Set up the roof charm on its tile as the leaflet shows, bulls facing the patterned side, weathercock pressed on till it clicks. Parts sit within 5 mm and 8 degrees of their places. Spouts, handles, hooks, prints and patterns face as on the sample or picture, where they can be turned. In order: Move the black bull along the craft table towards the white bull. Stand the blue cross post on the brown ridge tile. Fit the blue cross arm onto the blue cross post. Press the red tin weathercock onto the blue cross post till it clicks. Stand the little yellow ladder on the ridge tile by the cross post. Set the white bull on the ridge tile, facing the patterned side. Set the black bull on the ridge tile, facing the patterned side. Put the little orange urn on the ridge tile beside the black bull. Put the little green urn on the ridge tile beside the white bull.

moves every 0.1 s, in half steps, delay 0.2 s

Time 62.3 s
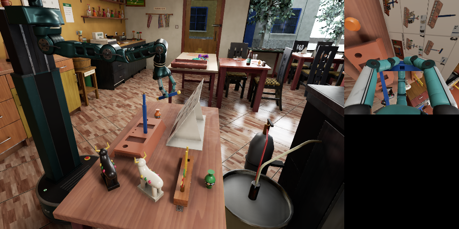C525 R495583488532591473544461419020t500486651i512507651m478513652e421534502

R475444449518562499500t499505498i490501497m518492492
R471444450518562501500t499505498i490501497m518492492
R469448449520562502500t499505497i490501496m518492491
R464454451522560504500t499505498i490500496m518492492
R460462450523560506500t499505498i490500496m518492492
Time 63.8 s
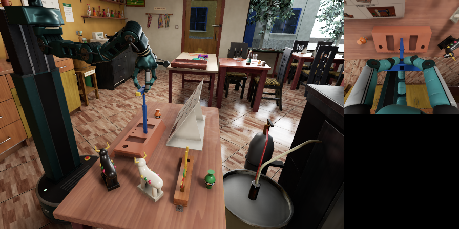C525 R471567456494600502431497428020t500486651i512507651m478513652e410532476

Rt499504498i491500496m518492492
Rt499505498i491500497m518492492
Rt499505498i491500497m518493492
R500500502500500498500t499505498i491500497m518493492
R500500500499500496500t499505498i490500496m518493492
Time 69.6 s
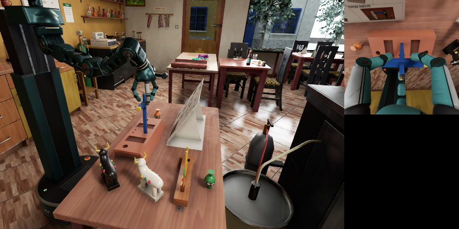C525 R471577456503600500430502428049t500467652i529516652m471517653e407549476

R522430537508500459500
R538440558518502469500
R549450576522508480500
R553458587521518486500
R551474587514530488500
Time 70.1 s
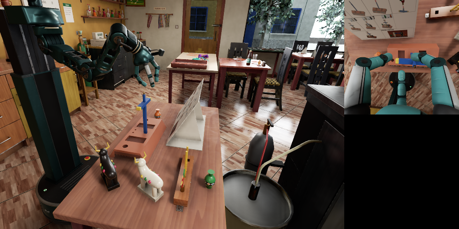C525 R479559468532594509432529432049t500467652i529516652m471517653e407553478

R546496584505544487500
R534512567498542487500
R522516547498530491500
R512510523499516496500
R505506507498506498500
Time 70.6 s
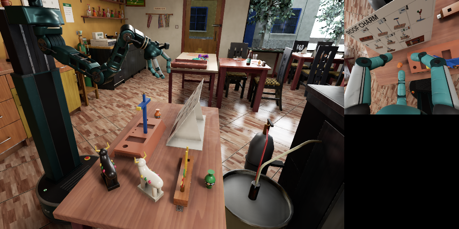C525 R489557487543590503420540456049t500467652i529516652m471517653e411561491

hold
hold
hold
B500500497
B500500488
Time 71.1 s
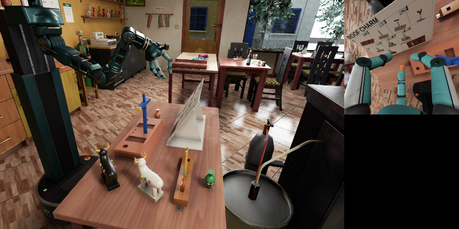C525 R490558488544590500418541459049t500467652i529516652m471517653e411564495

B500500474
B500500460
R499498496 B500500448
R498498496 B500500439
R498500496 B500500431
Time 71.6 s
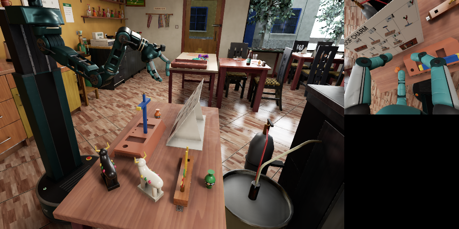C525 R485558470544590495414540468049t500467652i529516652m471517653e407564485

B500500426
B500500423
B500500424
B500500427
B500500431
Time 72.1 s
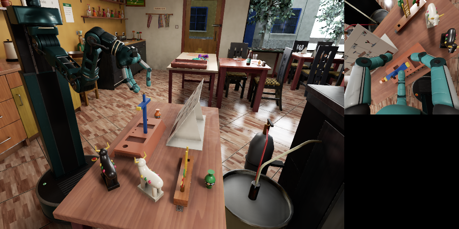C525 R462558427541590484409540492049t500467652i529516652m471517653e391564463

B500500438
B500500449
R501500502 B500500461
R501500504 B500500473
B500500487
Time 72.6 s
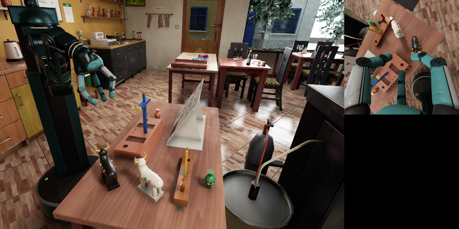C525 R437558399537590475409541512049t500467652i529516652m471517653e376564450

R503500503 B504500497
R504500503 B512500501
B523500501
B534500501
B544500501
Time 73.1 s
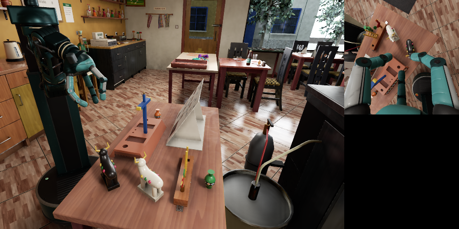C525 R437557394536589474410541514049t500467652i529516652m471517653e377564444

B552500500
B558500500
B563500500
B566500500
B567500500
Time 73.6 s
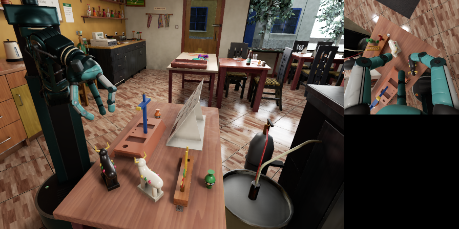C525 R450558372536590474410540514049t500467652i529516652m471517653e388564426

B567500500
B565500500
B561500500
B555500500
B547500500
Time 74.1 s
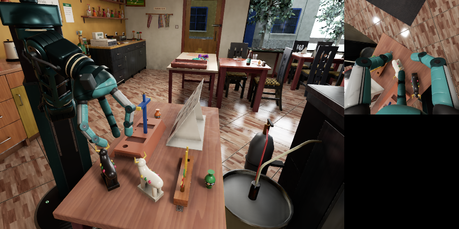C525 R470558338536590474410540514049t500467652i529516652m471517653e409564390

B537500500
B528500500
B517500500
hold
hold
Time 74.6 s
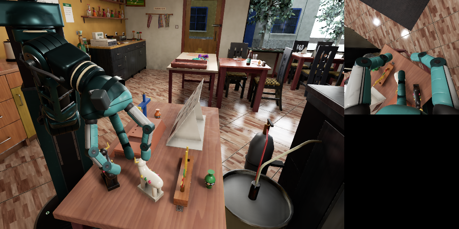C525 R479558323536590475410540514049t500467652i529516652m471517653e418564376

R498496505 B500500500
R510502508499506498500t500505500i495497500m504497500
R526514512499512498500i492495500
R543532526499520498500t500504500i496498500m505497500
R556544545502526499500t500504500i496498500m505497500
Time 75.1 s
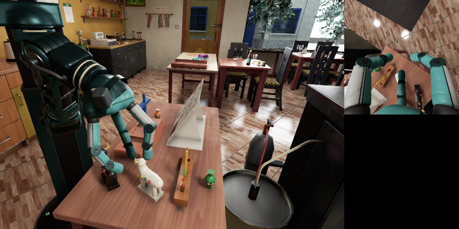C525 R481558324536589473410541516045t500470652i526515652m473515653e419565375

R562556557510522502500t500504500i497498500m504497500
R562562562514514507500t500501499i498499499m502499499
R557570562517504512500t500505498i493496497m507496497
R552572564518496516500t500501500i499499500m501499500
R546572567517492518500t500504499i495497498m505497498
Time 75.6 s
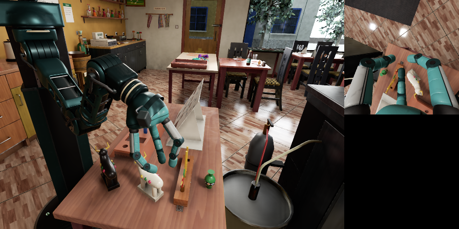C525 R497574338527593476413534534030t500476651i519511651m480511651e430572389

R542572571516488519500t500506498i492495497m508495497
R536572574514486520500t500499501i502501501m498501501
R530572574514484520500t500497502i505503503
R522568571514484520500
R515560566513484518500
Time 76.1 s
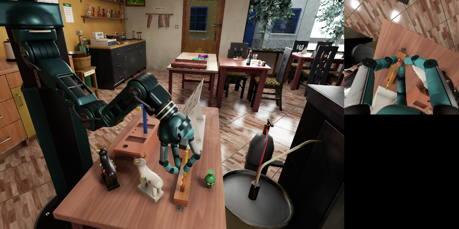C525 R507594358511599492405513528025t500478652i517510651m483510651e436572398

R510542550509488514500
R506526532506492508500
R502512514
hold
hold
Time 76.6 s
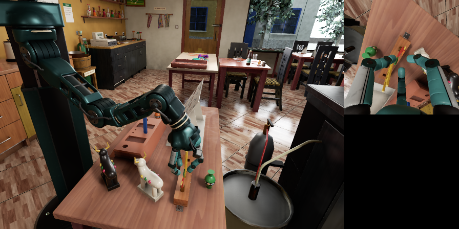C525 R510605370500600500402500519029t500477652i519511653m480511652e439572402

hold
R499510498
R499524498
R501542497
R501554497
R500558500
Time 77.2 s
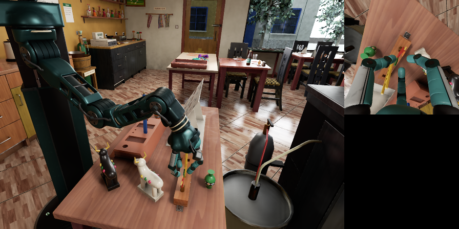C525 R510607370501600500402501519029t500477652i520511653m480511652e438573403

R500550500
R500536500
R500522500
R500510500
hold
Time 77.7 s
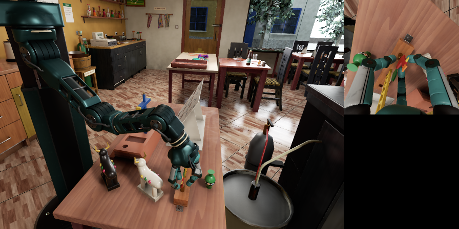C525 R510620369500600500402500519029t500477652i520511653m480511652e436577404

hold
hold
Rt500505500i495497500m504498500
hold
Rt500505500i495497500m504498500
Rt500505500i495497500m504498500
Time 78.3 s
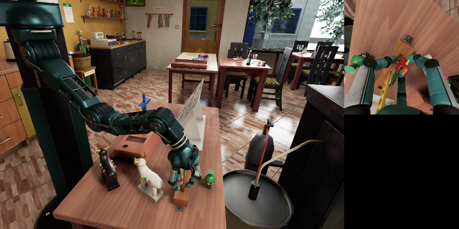C525 R510622369501600500402501519025t500479652i518510653m482510652e436578404

Rt500505500i495497500m504498500
Rt500505500i495497499m504498500
Rt500499500i495497499m504498500
Ri499499499m504498500
Rm505497500
